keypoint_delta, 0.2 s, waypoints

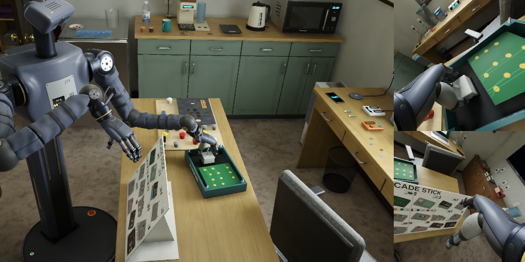R -200 778 1020, 0 100 0, 92 0 -39, 96, tips 15 -12 123, 21 106 124, 4 106 125, -13 107 122, -28 104 102. L 126 1084 1414, 2 100 -2, -95 1 -30, 48, tips 16 -14 124, 22 -77 125, 5 -77 126, -13 -76 121, -27 -87 110. Base. Camera 1130, 4 55 83, 100 -7 0

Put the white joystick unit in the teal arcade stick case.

R500500500t500500500 L498504501515500502490499493t500495500i500502500m500501500l500499500 B500500500
